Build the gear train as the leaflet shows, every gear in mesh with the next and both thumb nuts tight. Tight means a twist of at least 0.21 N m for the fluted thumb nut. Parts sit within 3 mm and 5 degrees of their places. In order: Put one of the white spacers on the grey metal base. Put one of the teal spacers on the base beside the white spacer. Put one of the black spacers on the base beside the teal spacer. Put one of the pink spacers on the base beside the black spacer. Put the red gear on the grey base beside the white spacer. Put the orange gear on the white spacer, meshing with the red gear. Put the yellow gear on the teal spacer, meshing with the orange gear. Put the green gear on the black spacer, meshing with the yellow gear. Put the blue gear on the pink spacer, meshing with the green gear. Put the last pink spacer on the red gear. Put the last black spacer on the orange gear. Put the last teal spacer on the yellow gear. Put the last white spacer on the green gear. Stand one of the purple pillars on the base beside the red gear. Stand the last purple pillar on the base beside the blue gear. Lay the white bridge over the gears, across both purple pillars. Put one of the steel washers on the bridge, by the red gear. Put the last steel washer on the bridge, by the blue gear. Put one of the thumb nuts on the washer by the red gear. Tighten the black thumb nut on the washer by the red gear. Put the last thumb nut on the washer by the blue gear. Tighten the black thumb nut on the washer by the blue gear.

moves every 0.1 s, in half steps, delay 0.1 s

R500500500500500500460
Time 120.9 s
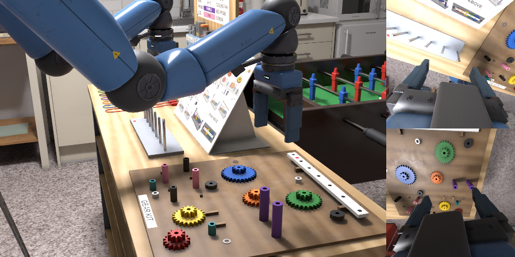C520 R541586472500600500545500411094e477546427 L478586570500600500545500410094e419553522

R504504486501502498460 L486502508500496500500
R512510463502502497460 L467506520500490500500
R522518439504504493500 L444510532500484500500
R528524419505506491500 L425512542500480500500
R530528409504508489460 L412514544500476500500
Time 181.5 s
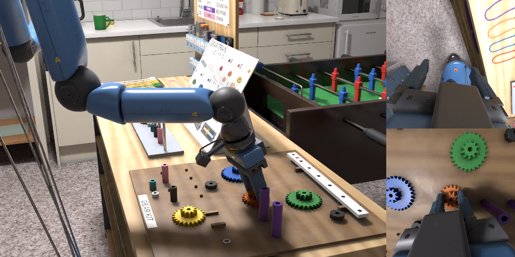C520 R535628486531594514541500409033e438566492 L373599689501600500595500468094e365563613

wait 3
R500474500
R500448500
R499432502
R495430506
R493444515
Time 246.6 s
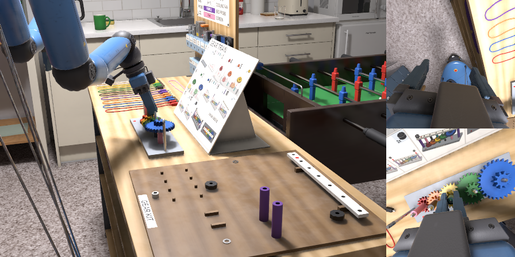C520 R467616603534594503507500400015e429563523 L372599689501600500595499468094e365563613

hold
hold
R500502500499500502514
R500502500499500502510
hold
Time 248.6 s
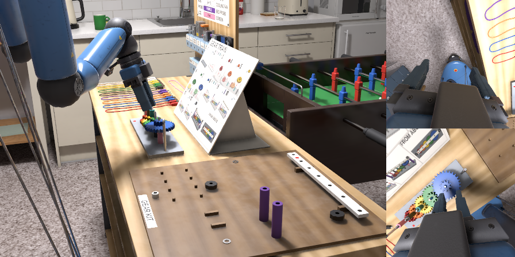C520 R467603568532594490470501405025e424567500 L373599689501600500595499468094e365563613

R506506388498536499500
R507514389498534499500
R510522389499534502500
R510524389499534502500
R511526392498534499500
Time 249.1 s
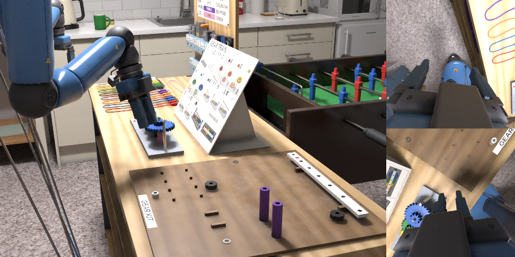C520 R470606540527594481443500418025e417566484 L372599689501600500595499468094e365563613

R512526393498534499500
R515526393498534499500
R516526394498536499500
R516524394498534499500
R518524395498534499500
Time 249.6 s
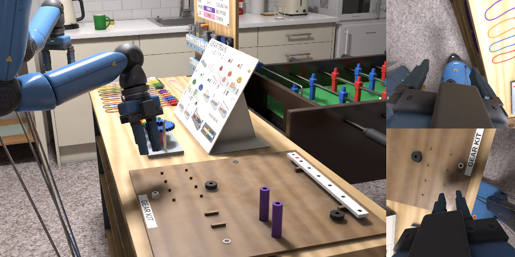C520 R473613511520594473419500441025e401563476 L372599689501600500595499468094e365563613

R518522408498530499500
R515518431498522499500
R509510459498512499500
R505504484
hold
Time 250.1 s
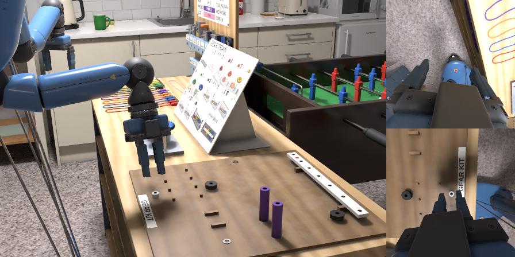C520 R476618492514594469409500459025e392562486 L373599689501600500595499468094e365563613

hold
hold
R503518500
R503536500
R500542500
R500542500
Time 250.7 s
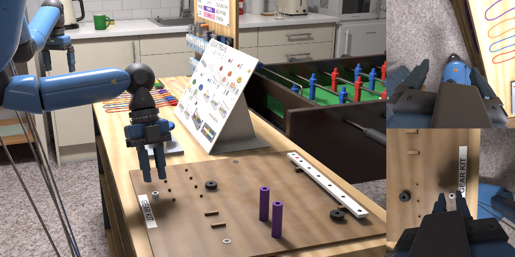C520 R477622492514594469409500459025e393562486 L372599689501600500595499468094e365563613

R500534500
R500524500
R499514502
R500506500
hold
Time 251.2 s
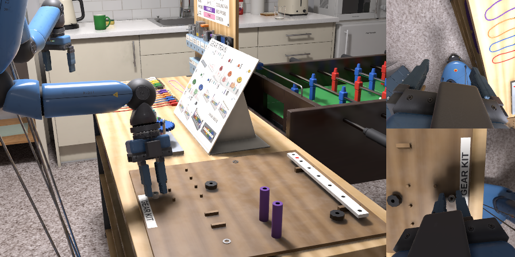C520 R477630492514594469409500459025e394562486 L372599689501600500595500468094e365563613

hold
R500500500500500500475
hold
hold
hold
hold
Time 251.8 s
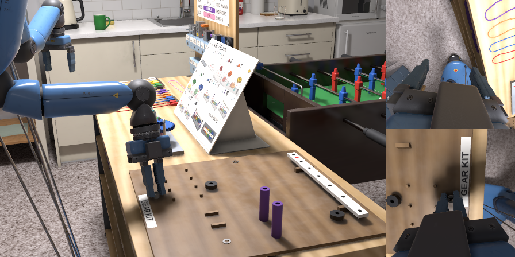C520 R477630492514594469409500459015e394562486 L372599689501600500595500468094e365563613

hold
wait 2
R499476502
R498454506500498500500
R498452516500494500500
R498460529500490500500
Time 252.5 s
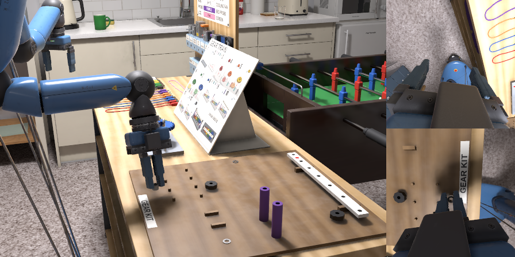C520 R477624493515594469409500458015e393562486 L373599689501600500595500468094e365563613

R496466550500482500500
R494470574502474501500
R491472589502468501500
R487472599500464500500
R484472602500464500500
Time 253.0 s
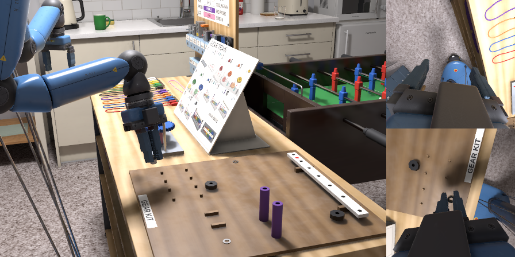C520 R475615511522594473421500438015e398562478 L372599689500600500595500468094e365563613

R485472605502464501500
R485472605500462503500
R485472605500462503500
R486472603502464501500
R488474604502464501500
